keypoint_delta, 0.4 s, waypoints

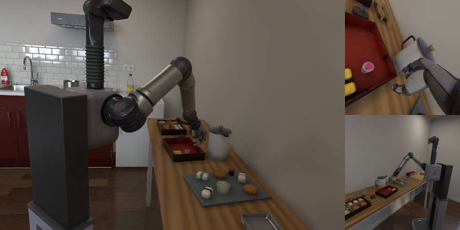R 167 455 1217, 0 100 0, 75 -1 66, 18, tips 12 17 104, 13 61 105, 6 36 62, -8 34 55. Base. Camera 557, 2 25 97, 100 -7 0

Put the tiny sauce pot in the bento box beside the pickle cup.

R620502374487500508509501488t500500500i500500500m500500500r500500500 B500500500
